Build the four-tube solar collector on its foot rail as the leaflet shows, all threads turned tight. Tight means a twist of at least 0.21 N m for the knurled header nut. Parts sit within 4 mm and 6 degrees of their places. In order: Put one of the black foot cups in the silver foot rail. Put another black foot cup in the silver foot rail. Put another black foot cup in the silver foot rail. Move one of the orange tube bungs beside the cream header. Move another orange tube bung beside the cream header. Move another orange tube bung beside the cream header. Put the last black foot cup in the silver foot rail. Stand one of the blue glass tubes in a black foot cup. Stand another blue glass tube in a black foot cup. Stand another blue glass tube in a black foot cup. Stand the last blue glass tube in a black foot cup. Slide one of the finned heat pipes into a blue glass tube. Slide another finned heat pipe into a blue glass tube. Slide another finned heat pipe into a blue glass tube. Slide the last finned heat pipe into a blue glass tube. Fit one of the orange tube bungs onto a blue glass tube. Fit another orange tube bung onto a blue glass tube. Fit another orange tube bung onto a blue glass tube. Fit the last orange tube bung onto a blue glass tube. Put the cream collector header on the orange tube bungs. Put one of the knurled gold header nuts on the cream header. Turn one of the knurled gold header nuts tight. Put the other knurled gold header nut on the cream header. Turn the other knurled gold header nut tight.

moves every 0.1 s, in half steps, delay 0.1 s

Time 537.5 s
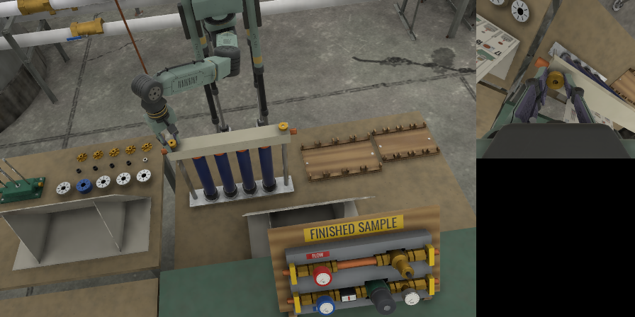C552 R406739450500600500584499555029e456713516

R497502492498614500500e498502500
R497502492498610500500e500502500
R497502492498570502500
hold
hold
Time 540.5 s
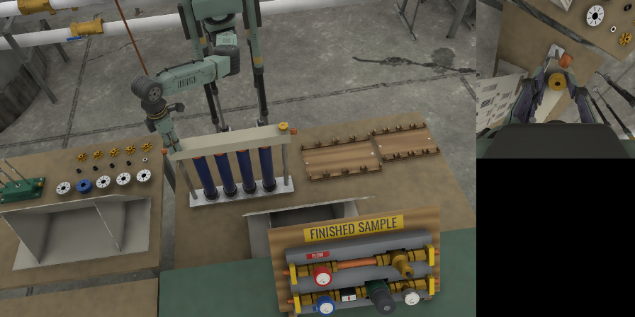C552 R406739449501600499438501578039e456711516

R500500500500388502500
R502500500500388502500
R500502500500386502500e502494502
R500500500500386500500
R500498500500388500500
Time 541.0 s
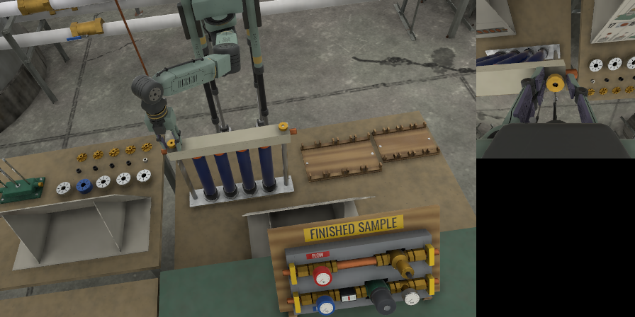C552 R406739449500600499401500488039e456710517

R500500500500388502500e502492502
R500500500498388502500
R500500500498396500486
R498500500500448500500
R500500500500508500500
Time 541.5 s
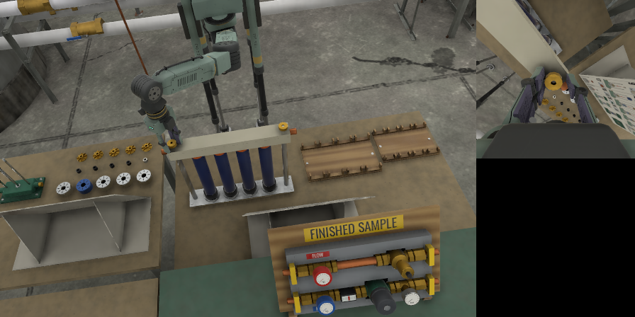C552 R406739449501600499451499413038e457708518

R500500498500562500500e502500500
R499500496500594500500
R497500494500612500500
R497500494500614500500e496504499
R499500494498616500500
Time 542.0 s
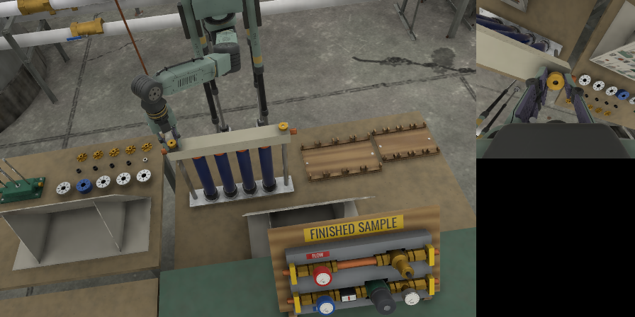C552 R406739450501600500408501462029e457710517

R499500494498616500500
R499500494500614500500e498504500
R499500494500618500500
R499500494498616500500
R499500494498616500500e502504500
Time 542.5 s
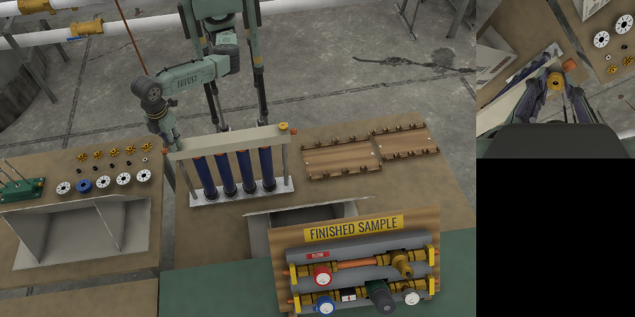C552 R406739450501600500420501559029e456711517

R501500494498614500500
R501500494498614500500
R501500494500614500500e500504500
R501500492500614500500
R501500492498614500500
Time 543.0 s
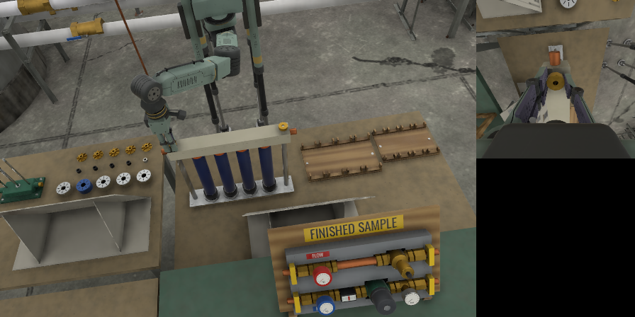C552 R406739450501600500508500600029e456712516

R501500492498616500500e500502500
R501500490498616500500e498498500
R501500490498616500500
R501500490498616500500
R499500490498616500500e498502500
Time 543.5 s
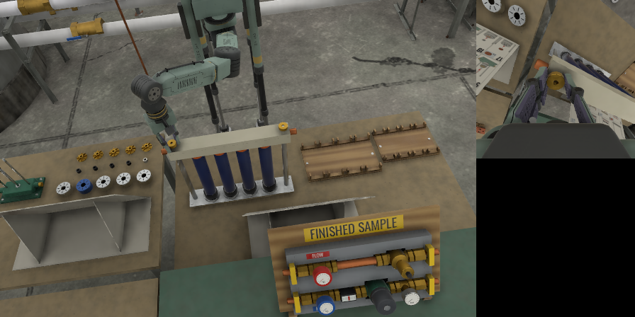C552 R406739450501600500589499546029e456713516

R499500492498614502500e502498500
R499500494498608502500e504500501
R499500494498570500500
R499500494498530500500
hold
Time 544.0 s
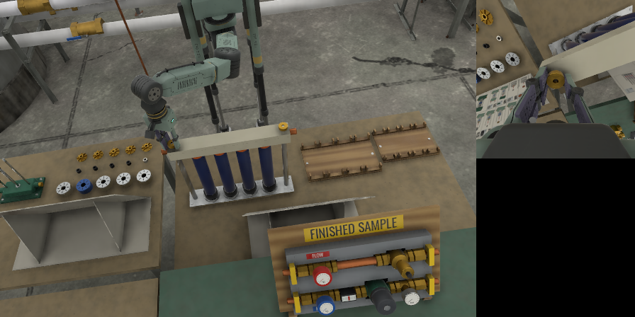C552 R406739450501600500595499468029e456714515

hold
R500502500500500500500
hold
hold
hold
R500500500500500500500
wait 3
R500500500500498500510
R500500498498488502500
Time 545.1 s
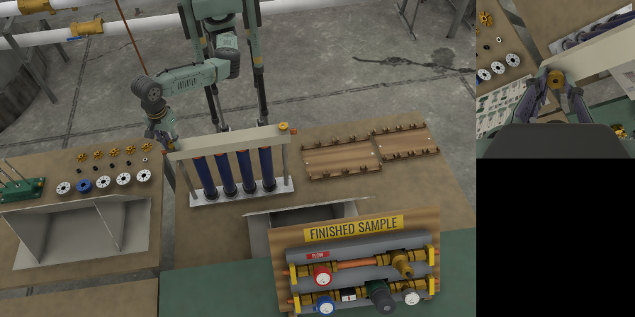C552 R406739450501600500595499468029e456714515

R499500496498470502500
R501500496500436500500
R500500498500404500500e498496502
R500500500500390502500
R500500500498386502500
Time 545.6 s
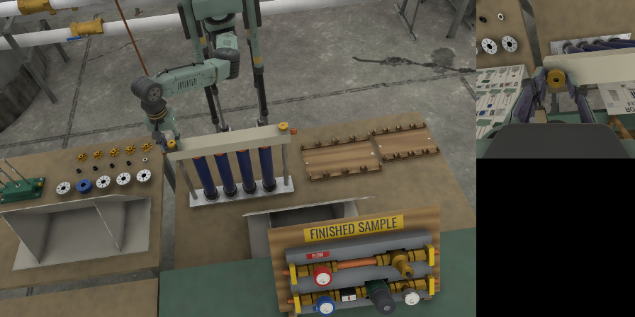C552 R406739449501600499600499510039e456714515

R500500500500388500500e499494504
R500500500500386500500
R500498500500388502500
R500500500500388502500e502496502
R498500500500388502500
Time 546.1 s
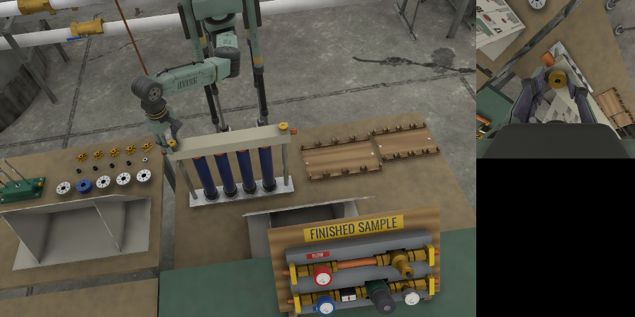C552 R406739449500600499544501590039e456713516

R498500500500388500500
R500500500500388502500e502494502
R500502500500386502500
R500500500500388500500
R500500500500388500500e500494502
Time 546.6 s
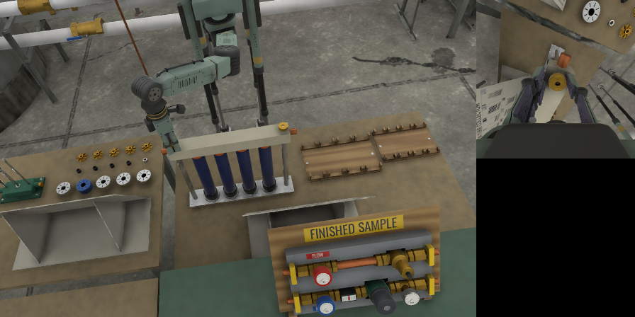C552 R406739449500600499446501584039e456712516

R500500500498388500500
R502500500498388502500
R500500500500386502500e501494504
R500500500500386502500
R498498500500386502500
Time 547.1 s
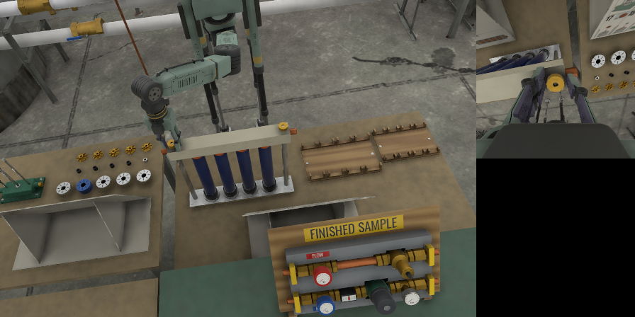C552 R406739449501600499400501500039e457711517

R498500500500388502500e499494504
R500500500500388502500
R500500500500396500486
R500500500500448500500
R498500500500510500500e501496504
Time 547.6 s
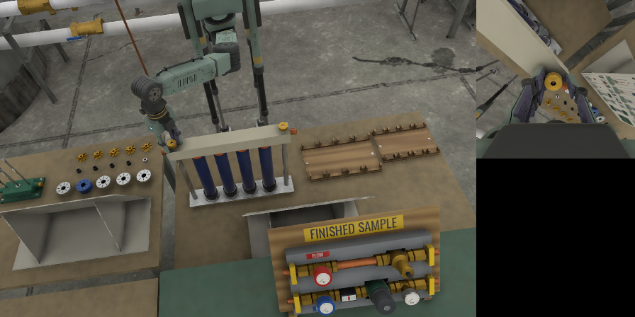C552 R406739449501600499447500415039e456709517

R498500498500562500500e502498502
R497500494498596500500
R497500494500612500500
R497500494500616502500e498506498
R497500494498616502495
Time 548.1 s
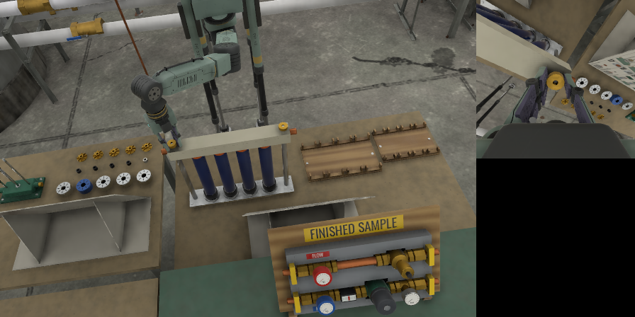C552 R406739450501600500412501453029e456710517

R497500494498614500500
R497500494498614500500e498504498
R499500494498616500500
R499500494498614500500
R499500494498614500500e498502498
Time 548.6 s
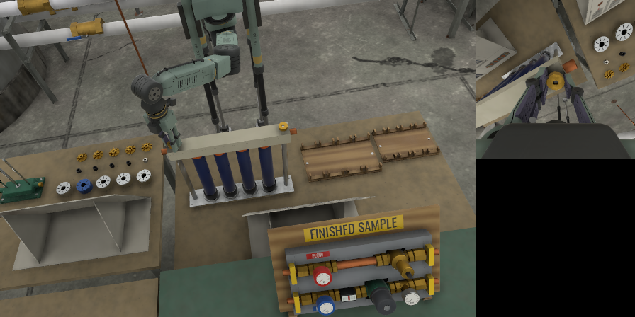C552 R406739450501600500414501551029e456711516

R499500494498614500500
R499500494498618500500
R499500492500614500500e498502502
R499500492500614500500e496498501
R501500492498614500500e500500500
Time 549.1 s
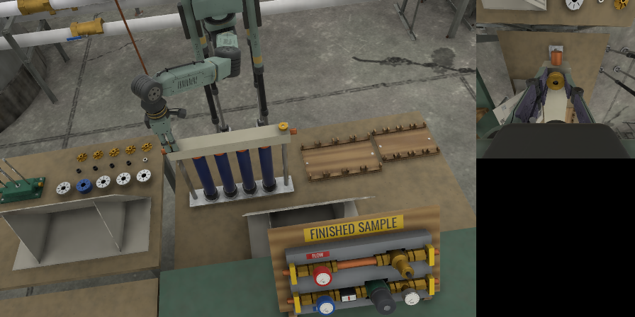C552 R406739450501600500498500600029e456713516

R501500492498616500500e500504498
R501500492498614500500e498504498
R499500490498616500500e496502499
R499500490498616500500e496502499
R499500490498614500500e496502497
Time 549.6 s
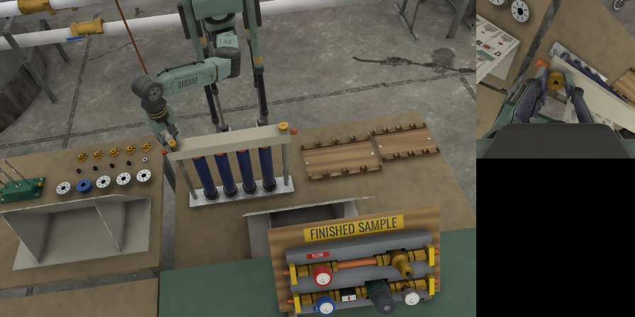C552 R406739450501600500584499554029e456713516

R499500490498616500500e496502497
R499500492498606500500e500502500
R499500492498570500500
R499500492498528502500
hold
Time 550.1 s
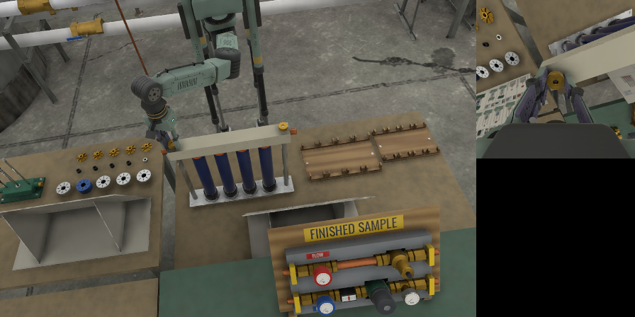C552 R406739450501600500595499469029e456714515

hold
R500502498500500500500
hold
hold
hold
R500500500500500500500
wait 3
R500500500500498500510
R499500496498488500500
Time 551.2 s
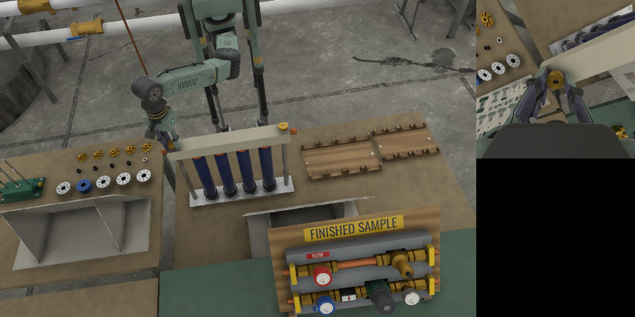C552 R406739450501600501595500468029e456714515

R499500494496470501500
R499500496498436502500
R500500498500406502500e502496502
R500500500500390500500
R500500500500388500500
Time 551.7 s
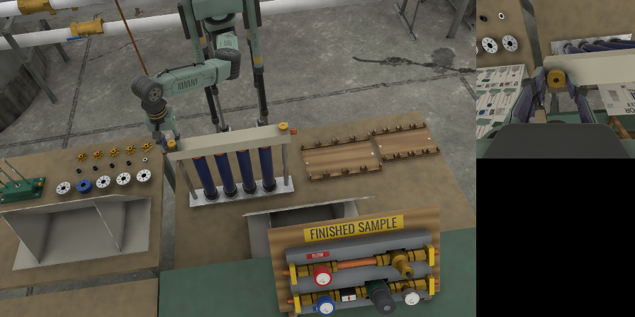C552 R406739449500600499599500510039e456714515

R500500500500386500500e501496504
R500500500500386502500
R500500500498388502500
R498500500500386502500e500496502
R498500500500388500500
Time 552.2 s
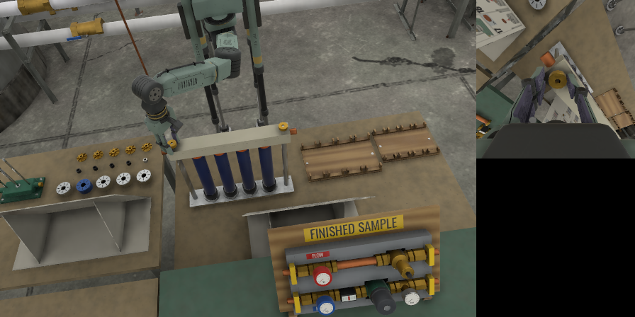C552 R406739449500600499544501590039e457714516

R498500500500388500500
R500500500500386502500e502494502
R502500500500386502500
R502498500500388502500
R498500500500388502500e502494502
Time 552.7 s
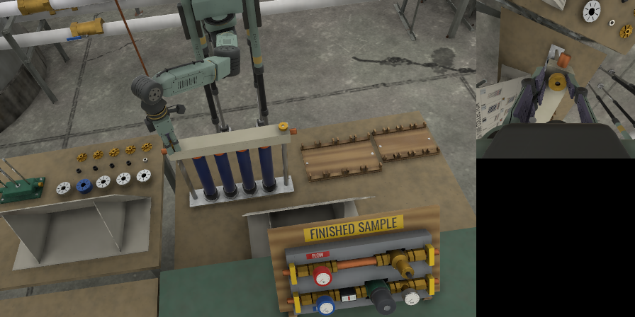C552 R406739449500600499446501584039e456712516

R500502498500386500500
R500500500500388500500
R500500500500386502500e502494502
R500500500498388502500
R500498500498386500500
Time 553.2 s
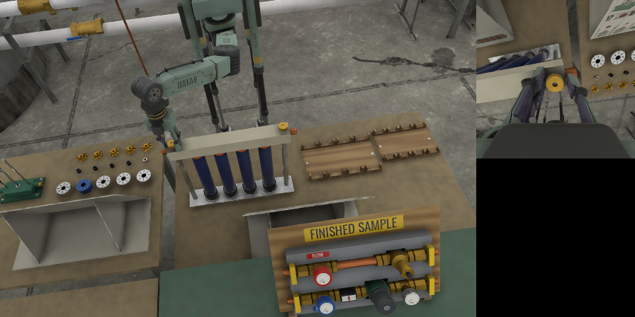C552 R406739449500600499400500499039e456711517

R500500500500386502500e500494502
R500500500500386502500
R500500500500398502487
R500500500500448500500
R500500500500508500500
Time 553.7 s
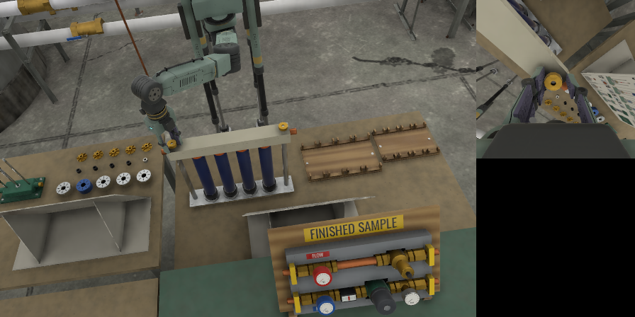C552 R406739449500600499447499415039e456710517

R498500498500562500500e502498502
R499500496500596500500
R497500494500612500500
R497500494498616500500e498506498
R497500494498616500496
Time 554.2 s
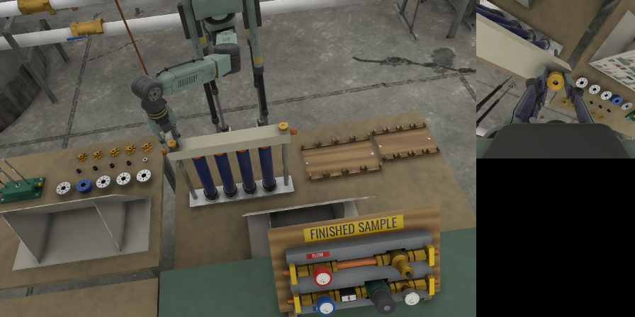C552 R406739450501600500412501453029e456711517

R499500494498616500500e500502498
R499502494500616500500
R499502494500614500500
R499502494500616500500e498502500
R499502494498616500500
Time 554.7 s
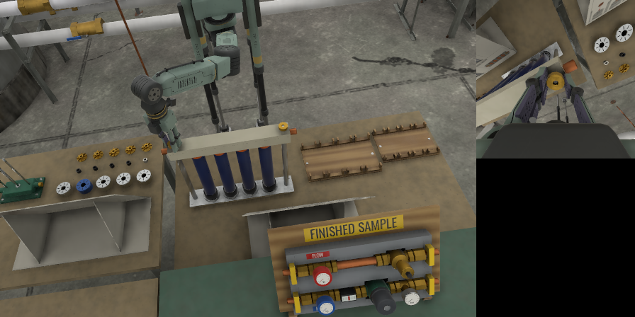C552 R406739450501600500413501550029e456712516

R499502494498616500500
R501502494498614500500e502504498
R501502494500614500500
R501502492500616500500
R501500492500614500500e500504500
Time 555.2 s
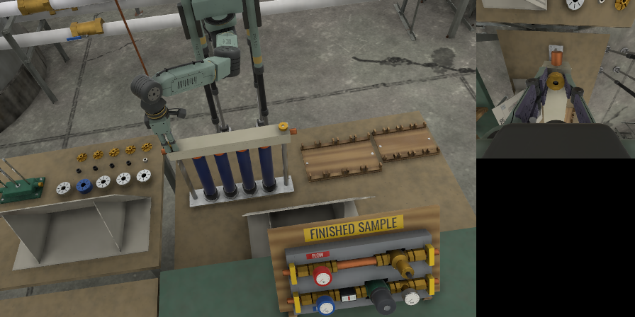C552 R406739450501600500497500600029e456713516

R501500492498616500500e504498501
R501500492498616502500e502500498
R501500490498614500500e500502500
R501500490498616500500e498502500
R499500490498608500500e498502500
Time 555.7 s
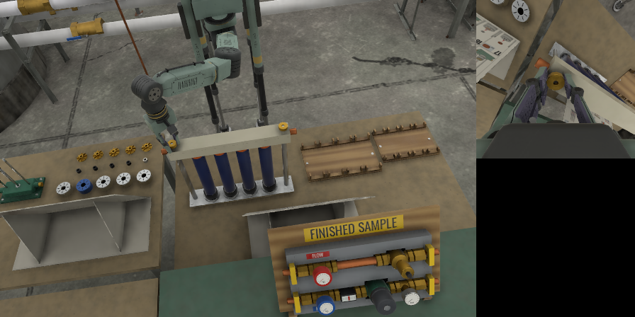C552 R406739450501600500583499556029e456714515

R499502492498568502500e500502498
R499502492498530502500
hold
hold
R499502494498516500505
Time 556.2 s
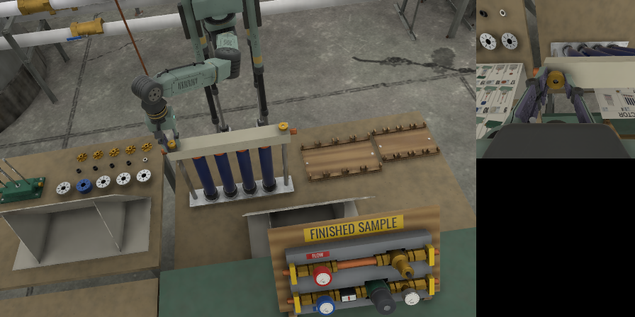C552 R406739450501600500600499508029e456714515

R499502494498530500500
R499502494498532500500
R499502494498524500500
R499502494498514500500
hold
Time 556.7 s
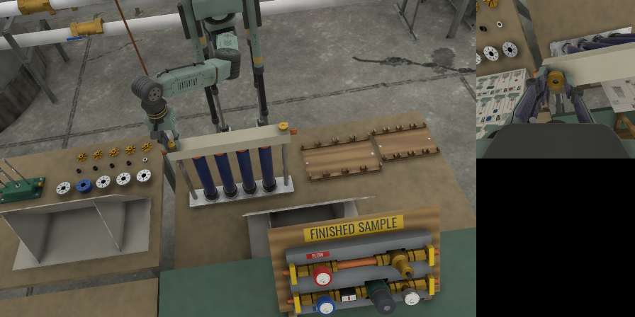C552 R406739450501600500599499489029e456715515

hold
R499502494498518500500
R499502494498532500500
R499500494498532500500
R499500494498524500500
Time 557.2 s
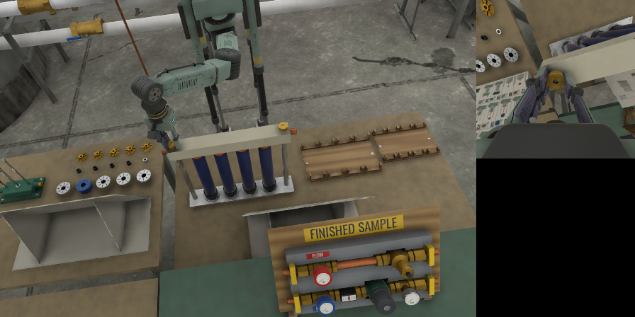C552 R406739450501600500597499477029e456715515

hold
R499500494498506502500
hold
hold
R499500494498518500500
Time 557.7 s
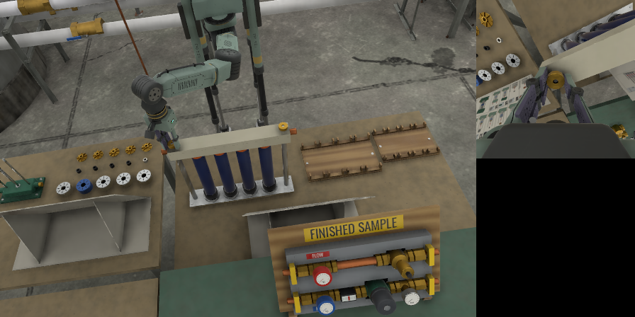C552 R406739450501600500594500467029e456715515

R499500494498532500500e500494502
R499500494498530500500
R499500494498524500500
R499500494498514500500
hold
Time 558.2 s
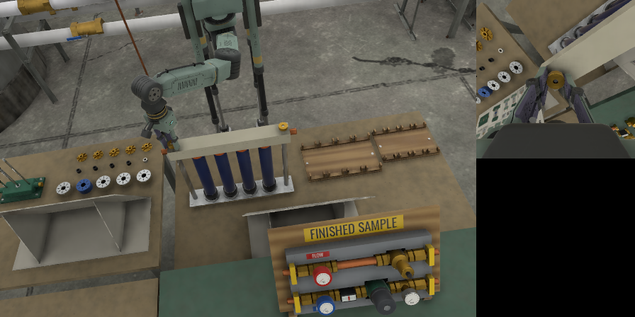C552 R406739450501600500586499450029e456715515

hold
R500502500500500500500
hold
hold
hold
R499502496498488502510
